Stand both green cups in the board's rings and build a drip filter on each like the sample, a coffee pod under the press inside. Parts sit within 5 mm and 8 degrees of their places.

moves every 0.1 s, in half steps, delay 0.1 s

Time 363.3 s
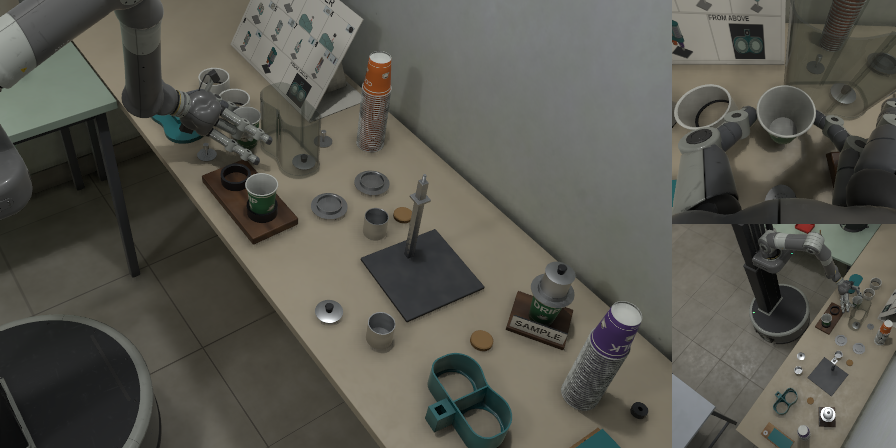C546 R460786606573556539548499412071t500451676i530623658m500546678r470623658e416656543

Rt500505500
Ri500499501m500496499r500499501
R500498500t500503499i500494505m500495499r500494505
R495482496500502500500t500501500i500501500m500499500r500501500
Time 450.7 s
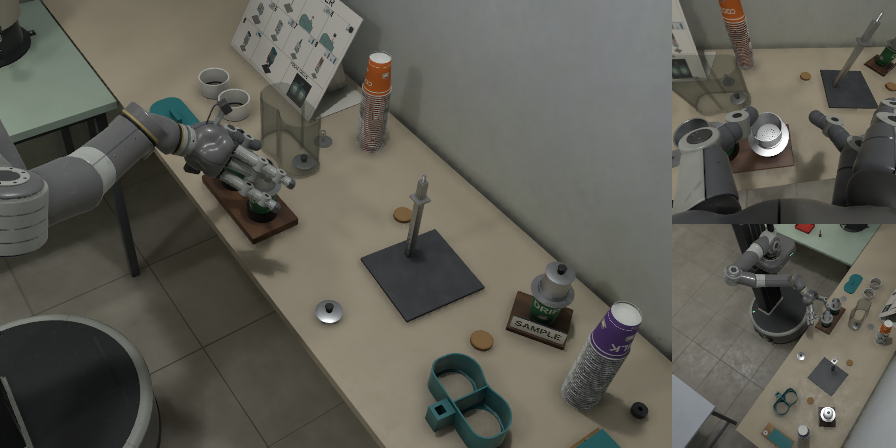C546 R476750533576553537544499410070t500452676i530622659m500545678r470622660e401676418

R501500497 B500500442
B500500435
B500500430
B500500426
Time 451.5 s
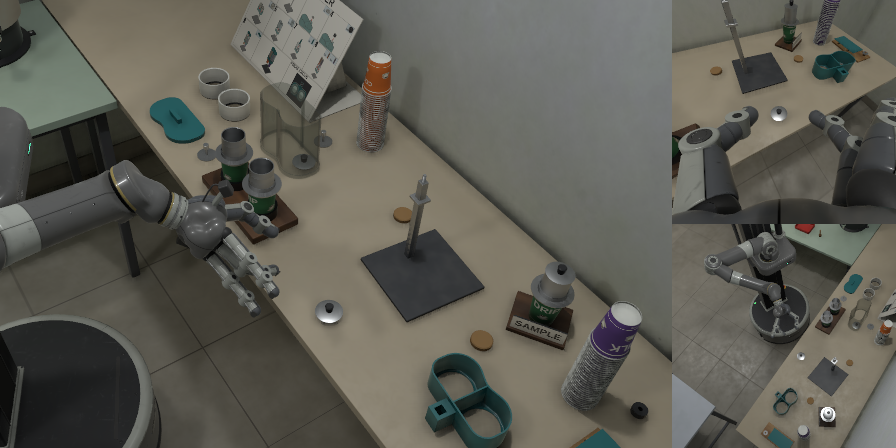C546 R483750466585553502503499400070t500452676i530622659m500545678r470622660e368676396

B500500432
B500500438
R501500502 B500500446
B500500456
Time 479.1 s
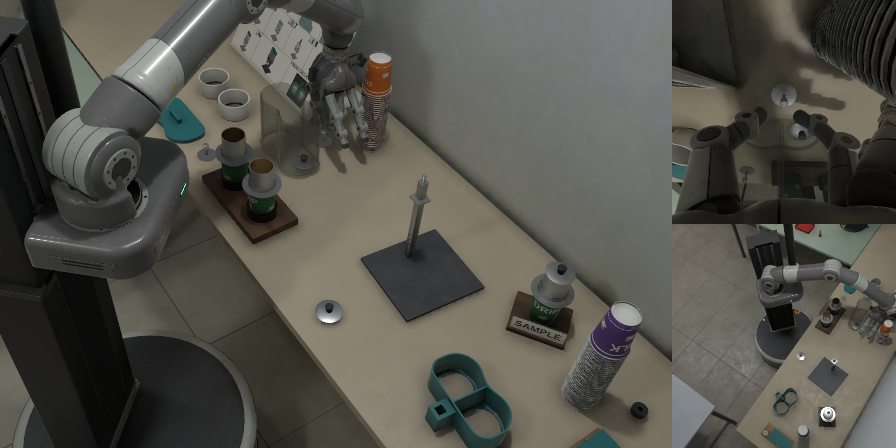C546 R510784611492599493556499417034t500466676i530622659m500523677r470624658e465665548

R499502498t500505500
R501522497t500502499i500498502m500496499r500503497
R501544497t500502500i500500501m500501500r500503497
R500546500m500501500r500504496
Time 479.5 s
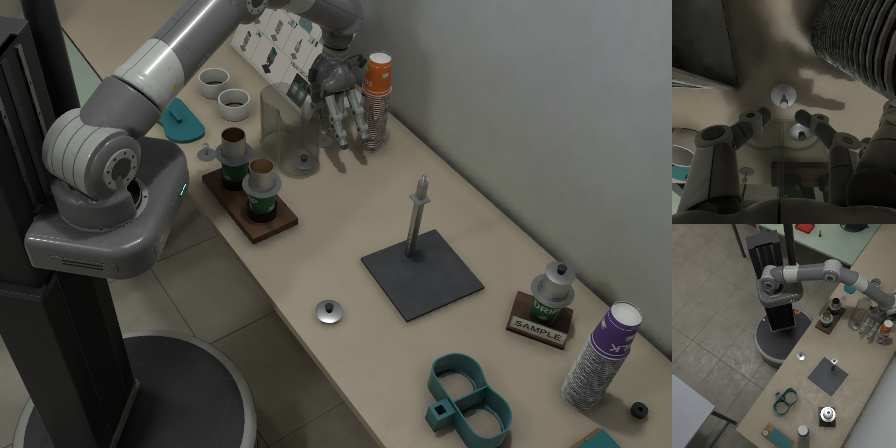C546 R510786611492599493557499418030t500471676i530625657m500525678r470622660e465666548

R500536500503500501500m500502501r500503497
R500518500
Ri500501499
Rr500503497
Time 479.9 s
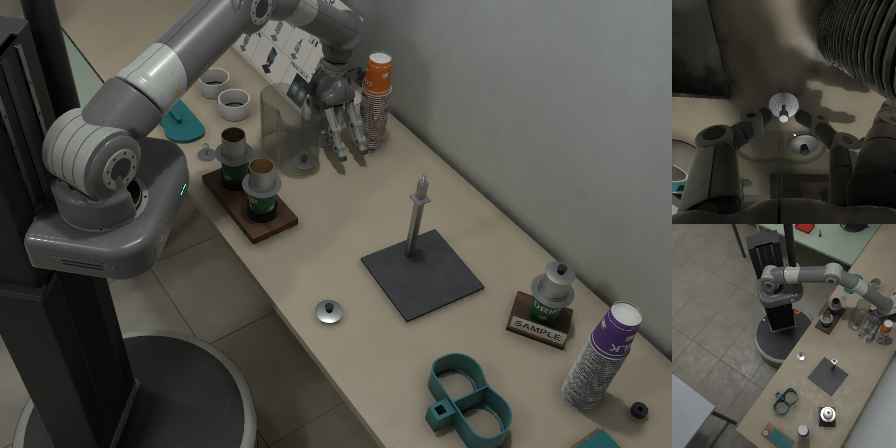C546 R510794611491599494557500418031t500472676i530623658m500526678r470620661e467671549

hold
Ri500502498r500503497
Rr500503497
R499500498t500504500m500495500r500506494
Ri500502498
Rt500504500m500494500
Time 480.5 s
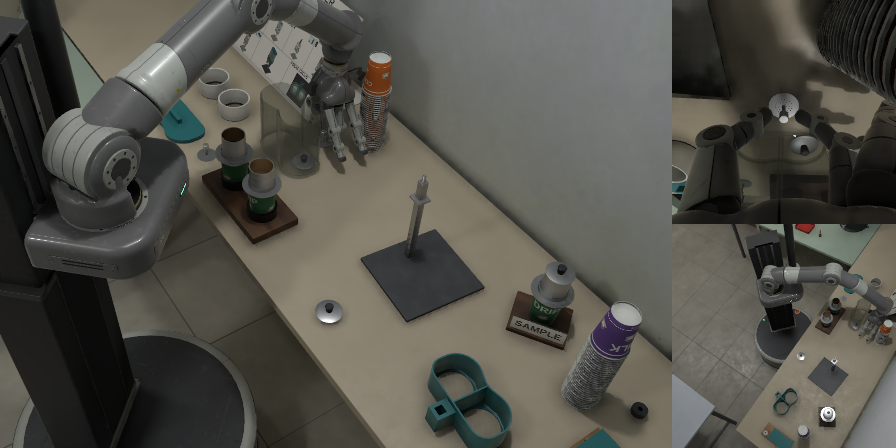C546 R510794611492599494557500418029t500473676i530623659m500525678r470617663e467670549

R500500500t500504500m500494500
Rt500504500m500495500
Rt500504500m500494500
Rt500504500m500494500
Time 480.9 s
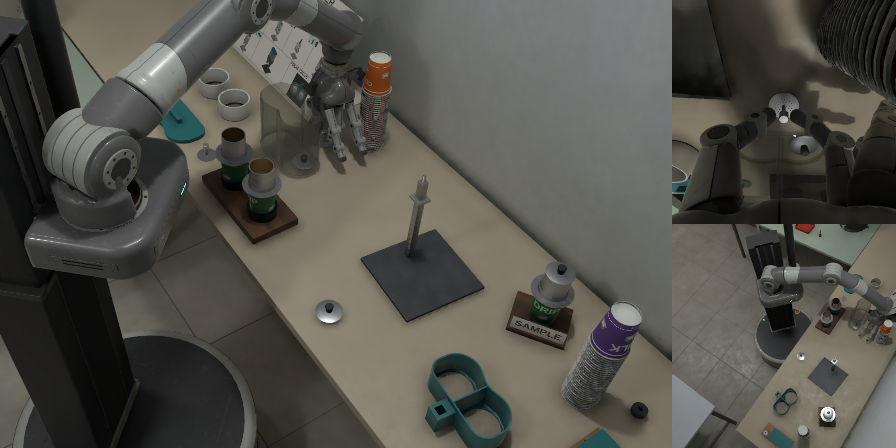C546 R510794611492599494557500417017t500478676i530622659m500518678r470619662e467670549

Rt500504501m500494500
Rt500501500m500498499
Rt500503499i500500499m500494497r500504497
R500490500t500503498i500497503m500493497r500501500
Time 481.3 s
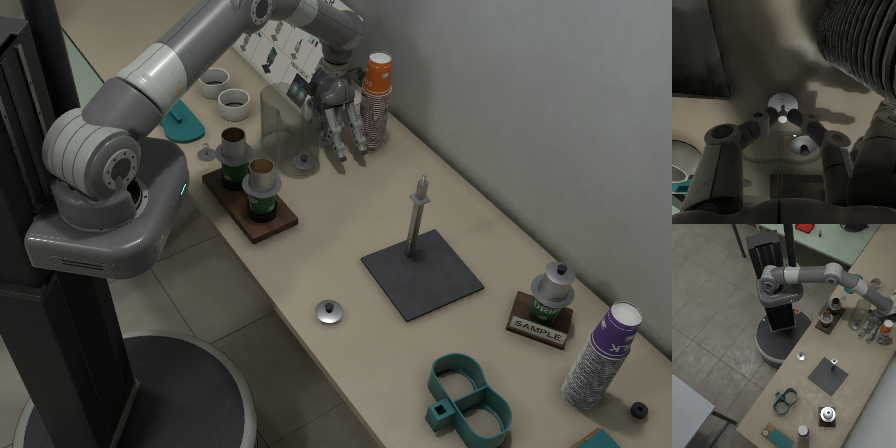C546 R510793611492599494557500418011t500480676i530622659m500514679r470619662e467670549

R500466500t500505498i500495504m500492497r500498502
R500438500i500496503r500495504e496460486
R499412498e493446483
R498396497t500504499i500495503r500497502e486438480
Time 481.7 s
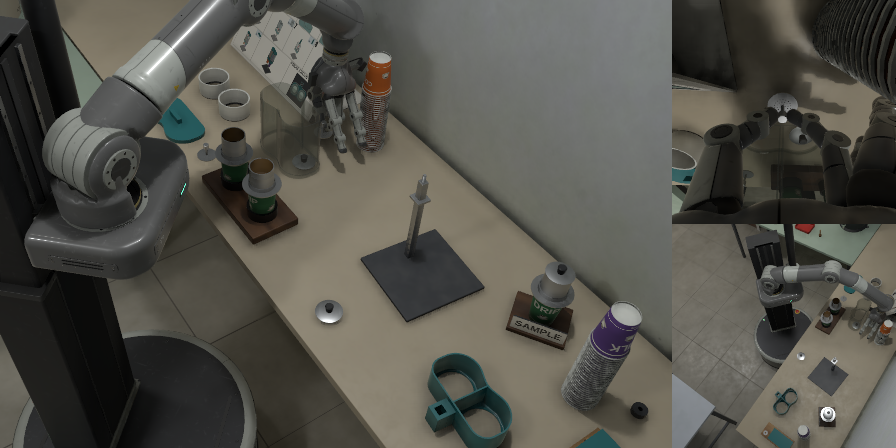C546 R510787611492599494557500418010t500481676i530616664m500513678r470618663e466666547

R497392490i500495503r500497502e483436478
R493394481498498501500i500495504r500496502e481432472
R489396469498496501500i500494504r500495503
R482406453498496501500i500496502r500495503
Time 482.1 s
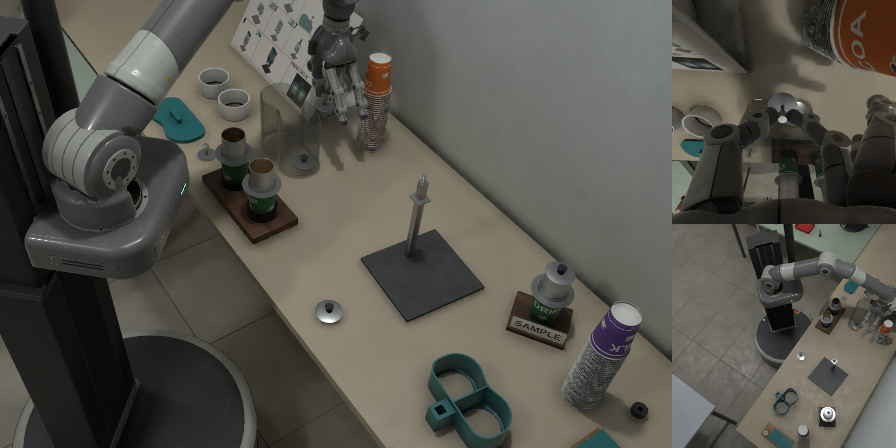C546 R509761608492600494557500418010t500480676i530611668m500513678r470612667e462650542

R473422433498496501500i500501499r500494504
R466442418498494501500i500499500
R459460408498494501500
R453478402498494501500
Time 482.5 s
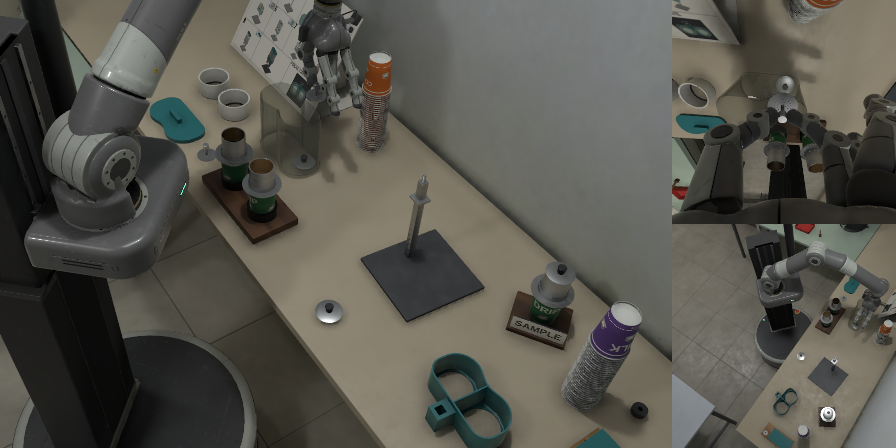C546 R503745593493600494560500420010t500480676i530607670m500513678r470606671e456632530

R452490401498494501500
R449498400497494502500
R449504400497496502500
R448508403498496501500
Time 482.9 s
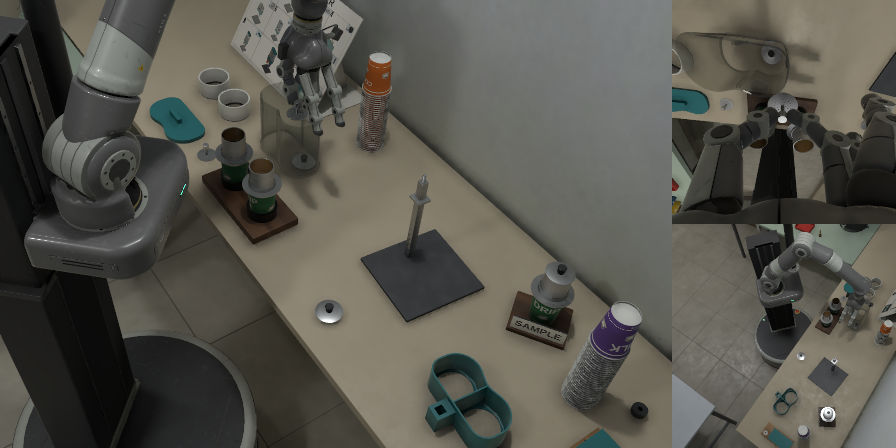C546 R493744571493600494564500423010t500480676i530606671m500513678r470605671e448617516

R447512404498494501500
R449514407
R453514414497496499500
R461514428
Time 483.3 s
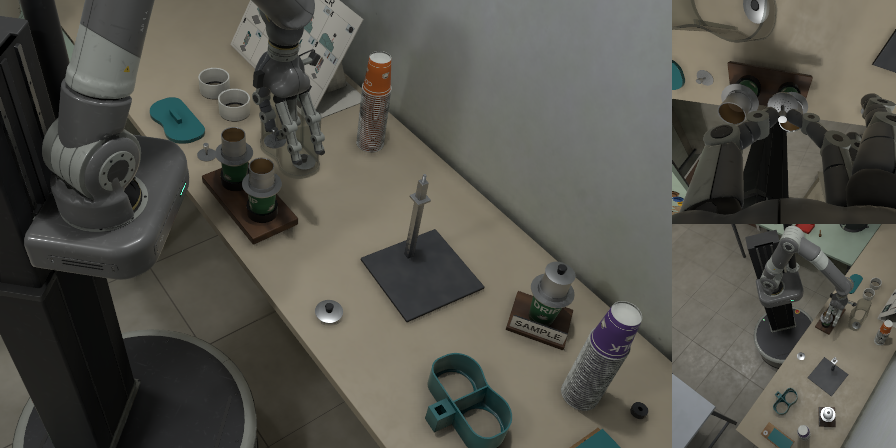C546 R482746550493600493566499425010t500480676i530606671m500513678r470605671e440609504

R469516446498498501500
R481514467
R494506485
R500500496
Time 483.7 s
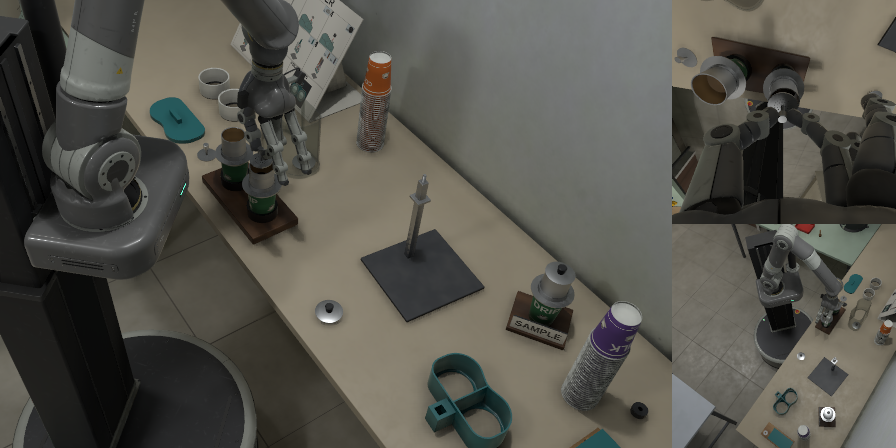C546 R476749540493600493567499426010t500480676i530606671m500513678r470605671e436606498

hold
hold
R502508499
R501514497
R501516497
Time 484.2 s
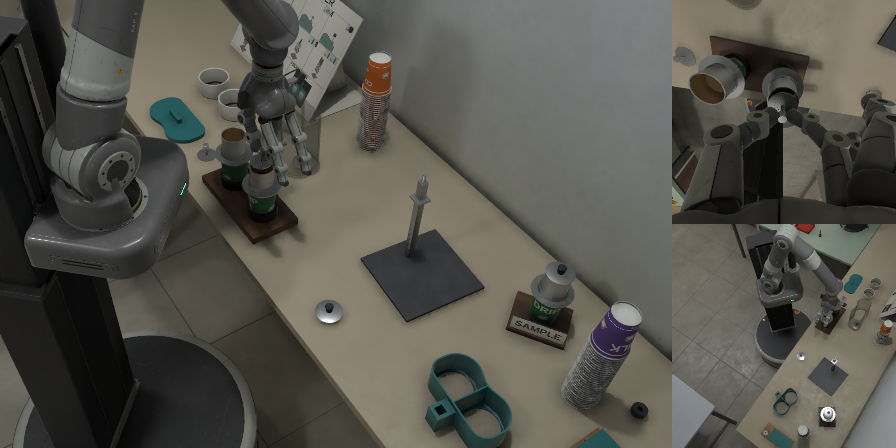C546 R476750540493599492567499426010t500480676i530606671m500513678r470605671e436606498

R502516499
R500516500
R500516500
R500516500
